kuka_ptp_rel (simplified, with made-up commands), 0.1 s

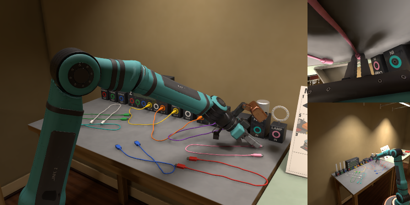R joints 4 14 104 -59 31 80, 891 -153 16, 59 -49 -64, 64 77 0, 10. Camera 23 -783 561, 50 80 -34, 84 -54 -3

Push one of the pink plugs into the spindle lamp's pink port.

PTP_REL {A1 -0.01, A2 -0.25, A3 -0.38, A4 0.86, A5 0.33, A6 -1.01}
GRIP(0.3)
